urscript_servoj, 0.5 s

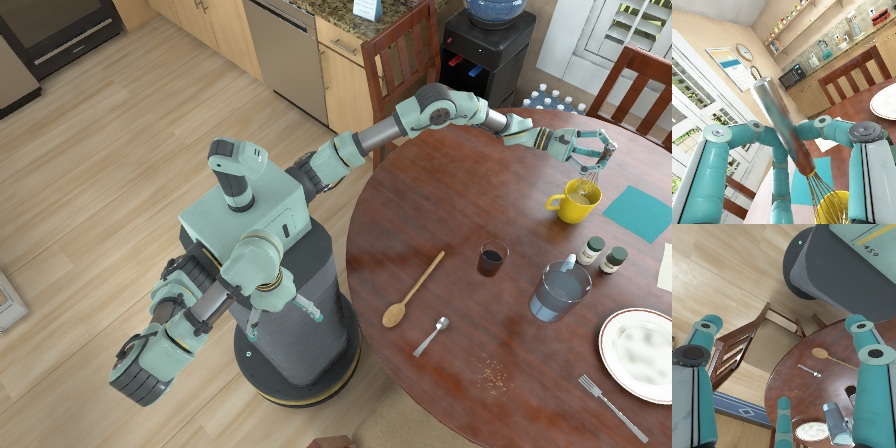R joints 132 32 -79 110 -93 134 129, 310 -121 1273, 0 0 -100, 0 100 0, 142, tips 0 -82 147, 71 41 147, -71 41 147. L joints -43 131 -29 64 -41 -58 -46, 609 749 1216, 96 26 6, 26 -96 -12, 12, tips 0 23 132, 10 -6 130, -2 -6 131. Torso joints 366. Camera 720 -264 2221, -42 33 -84, 71 70 -8
servoj([2.3120, 0.5559, -1.3810, 1.9118, -1.6168, 2.3356, 2.2445]) # right
rq_move(0) # right
set_thumb([0.000, -0.082, 0.147]) # right
set_index([0.071, 0.041, 0.147]) # right
set_middle([-0.071, 0.041, 0.147]) # right
servoj([-0.7573, 2.2908, -0.4978, 1.1241, -0.7123, -1.0085, -0.7980]) # left
rq_move(234) # left
set_thumb([0.000, 0.023, 0.132]) # left
set_index([0.010, -0.006, 0.130]) # left
set_middle([-0.002, -0.006, 0.131]) # left
set_torso([0.366])

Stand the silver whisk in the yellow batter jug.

servoj([2.3105, 0.5573, -1.3794, 1.9155, -1.6160, 2.3340, 2.2477]) # right
servoj([-0.9297, 2.2471, -0.3751, 1.2034, -0.5284, -1.1919, -1.0992]) # left
rq_move(255) # left
set_thumb([0.001, 0.003, 0.117]) # left
set_index([-0.002, 0.001, 0.117]) # left
set_middle([0.003, 0.015, 0.120]) # left
